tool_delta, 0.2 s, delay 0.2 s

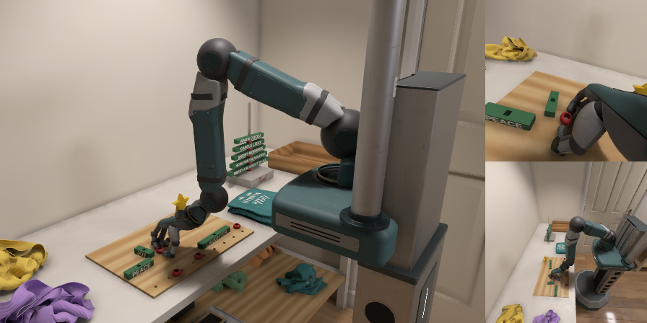R -234 616 973, -35 88 -31, -67 0 74, 19, tips 17 23 106, 17 71 108, 6 44 74. Base. Camera 1371, 0 33 94, 100 0 0

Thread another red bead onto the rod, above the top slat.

R500500500500500500493t501505500i500494500m500499500 B500500500
